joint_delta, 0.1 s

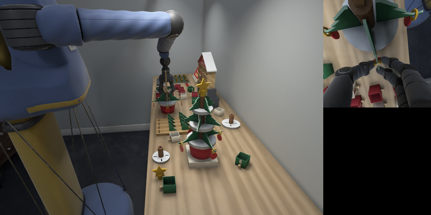R joints 89 -13 -111 76 -71 4 27, 673 311 88, -1 -3 -100, -89 46 -1, 9, tips 0 -18 177, 15 19 179, -15 8 177. Torso joints 795. Base. Camera 356 -969 611, 18 88 -43, 97 -23 -6

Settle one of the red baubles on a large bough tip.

R496504506501494496533491t500504498i500494498m500500500 B500500500
